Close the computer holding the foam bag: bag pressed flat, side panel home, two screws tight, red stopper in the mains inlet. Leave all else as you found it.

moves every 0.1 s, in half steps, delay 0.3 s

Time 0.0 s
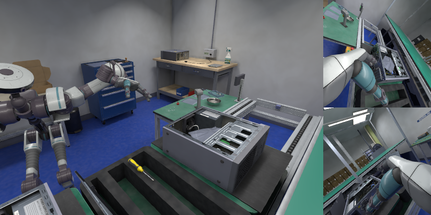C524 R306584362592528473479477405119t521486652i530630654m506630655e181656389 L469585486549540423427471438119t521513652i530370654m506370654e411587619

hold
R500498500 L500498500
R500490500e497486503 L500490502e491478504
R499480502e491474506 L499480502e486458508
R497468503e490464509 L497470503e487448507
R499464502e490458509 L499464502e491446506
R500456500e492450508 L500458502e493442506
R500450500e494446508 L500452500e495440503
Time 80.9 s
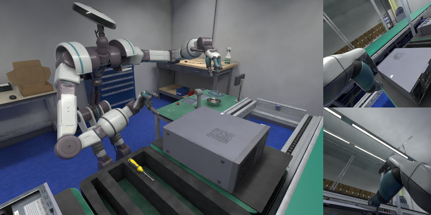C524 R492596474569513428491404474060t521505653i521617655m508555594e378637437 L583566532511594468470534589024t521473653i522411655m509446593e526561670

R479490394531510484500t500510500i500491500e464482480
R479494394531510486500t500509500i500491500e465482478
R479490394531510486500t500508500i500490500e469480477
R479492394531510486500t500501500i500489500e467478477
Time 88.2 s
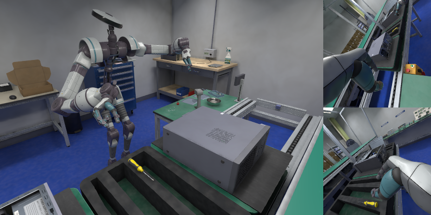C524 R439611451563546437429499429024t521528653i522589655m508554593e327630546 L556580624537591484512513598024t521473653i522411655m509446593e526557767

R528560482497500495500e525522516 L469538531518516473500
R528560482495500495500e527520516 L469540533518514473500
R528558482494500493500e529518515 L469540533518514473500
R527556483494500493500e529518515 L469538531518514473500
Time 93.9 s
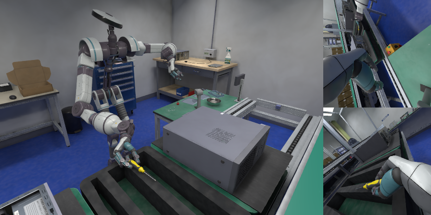C524 R464653428567534434430501429011t522535653i524578655m508554593e356637550 L542599640575565494533470590024t521473653i522411655m509446593e520553777

Rt503523492i504477491
Ri504479492m500500496
Rt503523493i504478492m500500496
Rm500500496
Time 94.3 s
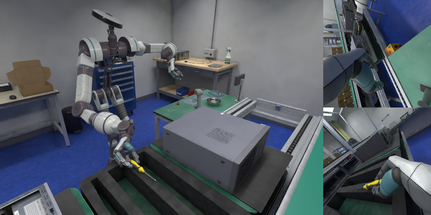C524 R464653428567534434430501429008t521536653i524575655m508554590e356637550 L542599640575565494533470590024t521473653i522411655m509446593e520553777

Rm500500496
hold
Rm501500496
R500498500
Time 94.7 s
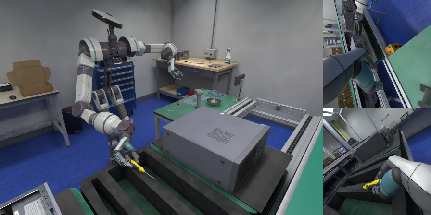C524 R464653428567534434430501429007t521537653i525575655m508554586e356637550 L542599640575565494533470590024t521473653i522411655m509446593e520553777

R500492500m500500496
R500484500
R500474500m500501498
R500468500
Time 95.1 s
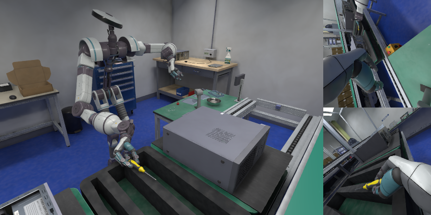C524 R464653428567535434430501429007t521537653i525575655m509554581e356637550 L542599640575565494533470590024t521473653i522411655m509446593e520553777

R500464498e493490489
R500466500e493490487
R500470500e496492491
R500480500e499496496
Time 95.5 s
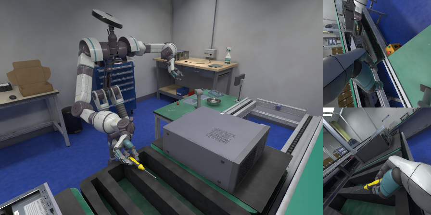C524 R464648428567535434430501429007t521537653i525575655m509555579e355636549 L542599640575565494533470590024t521473653i522411655m509446593e520553777

R500482500t505523493m500501500e499496496
R500488500
hold
hold
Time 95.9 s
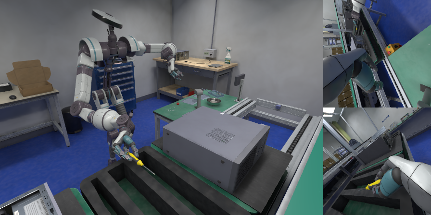C524 R464642428567535434430501429007t521537653i525575655m509555579e354635547 L542599640575565494533470590024t521473653i522411655m509446593e520552777

hold
hold
hold
R491492521503500497500
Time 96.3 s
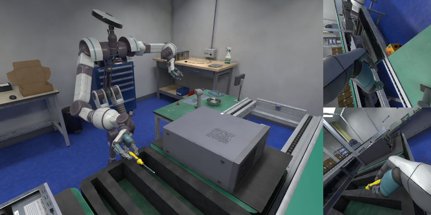C524 R464641428567535434430501429008t521538653i525575655m509556579e354635547 L542599640575565494533470590024t521473653i522411655m509446593e520553777

R484482543507500494500
R475472564511500493500e453514516
R471466578514498490500e444514516
R469464587516498490500e443514521
R469466589516498490500e448514524 L500500500
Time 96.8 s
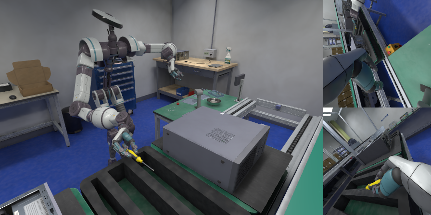C524 R462639434568535436430505429008t521538653i525575655m509556579e349637550 L542599640575565494533470590024t521473653i522411655m509446593e520553777

R469464587516498490500t506522493e452512523 L502500500
R469468587516496490500e455514524
R469466587516496490500e459512525
R469464589516498490500e463510524
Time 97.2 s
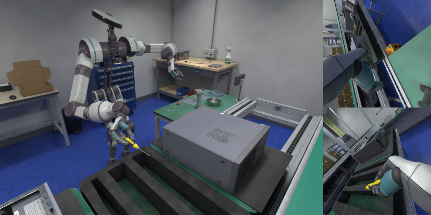C524 R455631452571537440432518429008t521538653i525575655m509556579e337640554 L542599640575565494533470590024t521473653i522411655m509446593e520553777

R469464589516498490500e469510523
R469468589516498492500e471512524
R469464587516498490500e475512525 L502500500
R469464587516496490500e478510526
